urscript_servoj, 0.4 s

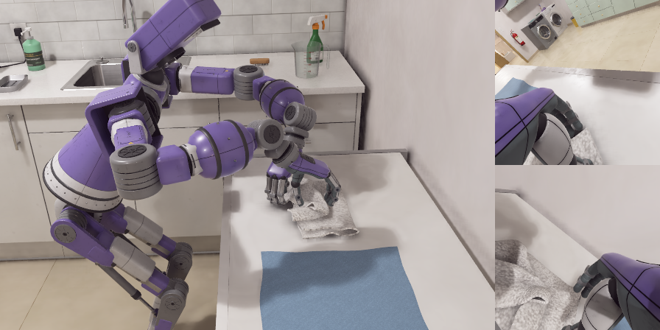R joints 137 82 -99 112 73 -56 31, 533 -353 90, 9 0 -100, 99 9 9, 51, tips 15 14 125, 21 80 125, 4 80 125, -12 81 122. L joints 122 -7 -95 62 -59 67 118, 459 -198 16, 3 5 -100, 54 84 6, 42, tips 15 -17 125, 21 -74 125, 4 -72 125, -12 -73 121. Torso joints 339. Camera 375 -1399 712, 0 89 -45, 100 -2 -3
servoj([2.3852, 1.4342, -1.7350, 1.9627, 1.2808, -0.9789, 0.5351]) # right
rq_move(119) # right
set_thumb([0.015, 0.014, 0.125]) # right
set_index([0.021, 0.080, 0.125]) # right
set_middle([0.004, 0.080, 0.125]) # right
set_ring([-0.012, 0.081, 0.122]) # right
servoj([2.1293, -0.1146, -1.6559, 1.0757, -1.0260, 1.1729, 2.0629]) # left
rq_move(145) # left
set_thumb([0.015, -0.017, 0.125]) # left
set_index([0.021, -0.074, 0.125]) # left
set_middle([0.004, -0.072, 0.125]) # left
set_ring([-0.012, -0.073, 0.121]) # left
set_torso([0.339])

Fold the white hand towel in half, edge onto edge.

servoj([2.3852, 1.4339, -1.7351, 1.9612, 1.2817, -0.9784, 0.5339]) # right
rq_move(118) # right
servoj([2.1254, -0.1158, -1.6566, 1.0726, -1.0260, 1.1724, 2.0593]) # left
rq_move(178) # left
set_thumb([0.015, -0.023, 0.125]) # left
set_index([0.021, -0.067, 0.125]) # left
set_middle([0.004, -0.066, 0.125]) # left
set_ring([-0.012, -0.066, 0.121]) # left
